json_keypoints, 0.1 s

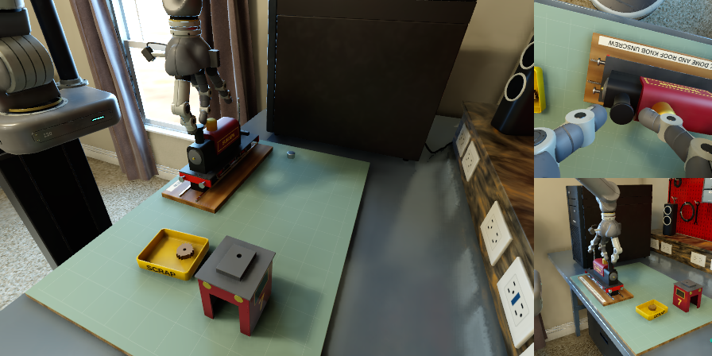R 474 161 207, 0 0 -100, -32 95 0, 34, tips 0 -30 176, 30 125 157, 0 28 178, -30 125 157. Base. Camera 938 -273 456, -44 71 -55, 84 54 2
{"arm": {"points": [474.2, 161.2, 326.7, 482.7, 135.3, 206.8, 465.6, 186.7, 206.7], "thumb": [0.0, -29.9, 175.6], "index": [30.3, 124.8, 156.6], "middle": [0.0, 27.6, 177.6], "ring": [-30.3, 124.8, 156.9]}, "base": [0.0, 0.0, 0.000]}

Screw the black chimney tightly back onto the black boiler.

{"arm": {"points": [473.3, 160.8, 324.6, 491.5, 140.7, 204.7, 455.2, 180.5, 204.6], "thumb": [0.0, -29.5, 175.5], "index": [30.3, 124.9, 156.5], "middle": [0.0, 27.4, 177.5], "ring": [-30.3, 124.2, 156.9]}, "base": [0.0, 0.0, -0.001]}
